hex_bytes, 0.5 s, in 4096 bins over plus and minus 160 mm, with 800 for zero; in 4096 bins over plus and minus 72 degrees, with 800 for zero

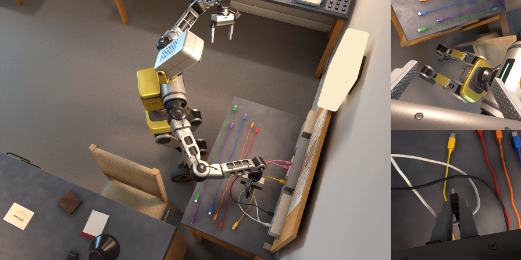R 139 1723 441, -22 86 -46, -94 -5 35, 11. L 24 1358 1158, -12 82 -56, -77 -43 -47, 110. Base. Camera 1823, -7 90 43, 100 8 0

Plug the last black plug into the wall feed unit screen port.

B2385A5287A59A5422FFF800800800800800800000800800800
